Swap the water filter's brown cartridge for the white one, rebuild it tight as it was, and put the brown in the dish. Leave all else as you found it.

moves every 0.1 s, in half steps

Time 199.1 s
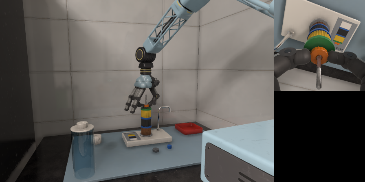C508 R511557490500600500415500448025t500475657i530601674m500522659r470603673e568428409

R501498498500398500500
R500498500500400500500i500498501r500495502
R500498500500400500500r500495502
R500498500500402500500
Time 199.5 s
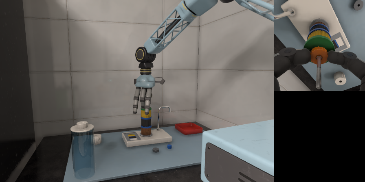C508 R512557490500600500469500405025t500474657i530599675m500522659r470597675e576431413

R500498500499402502500
R500498500499402502500
R500498500500402500500
R500498500500406500500e537526518
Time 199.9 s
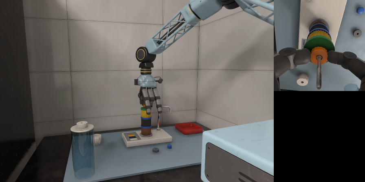C508 R512557490500600500536500407025t500474657i530599675m500522659r470595676e583435416

R500496500500436500500
R500494500500472500500
R498492499
R498490499
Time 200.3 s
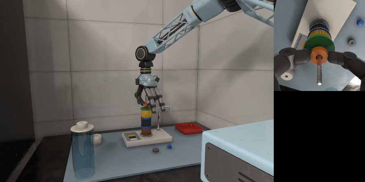C508 R511556490500600500562500421025t500474657i530599675m500522660r470595676e586437417

R502492501
hold
hold
hold
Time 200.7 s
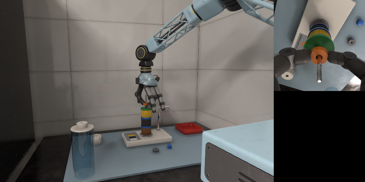C508 R512555490500600500561500421025t500474657i530599675m500522660r470595676e586436417

R500482500
R500462500
R500428500
R499410498
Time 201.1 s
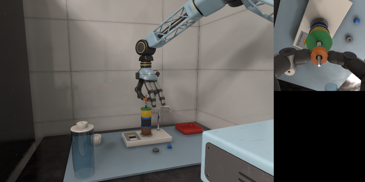C508 R512549490500600500561500421025t500474657i530599675m500522660r470595676e587433415

R490406491500502500500
R478424480498504499500
R458450462498508499500
R438474446496514499500
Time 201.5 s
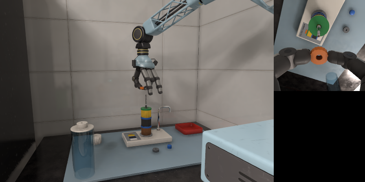C508 R506532485500600499558500418025t500474657i530599675m500522660r470595676e585426410

R426510435497520497500
R426544437495522497500
R435574441495522497500
R444586448494522498500
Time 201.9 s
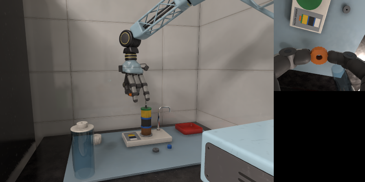C508 R492542473502600496545496411025t500474657i530599675m500522660r470595676e575426409

R450596454494524498500
R453600459494526498500
R458606464494528498500
R461606467494528498500
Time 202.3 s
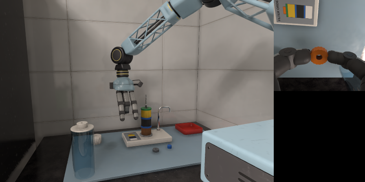C508 R483562464502600491527491404025t500474657i530599675m500522660r470595676e565434413

R467608468494526498500
R468608471494524500500
R470610473496522501500
R473610476496520501500e467568524
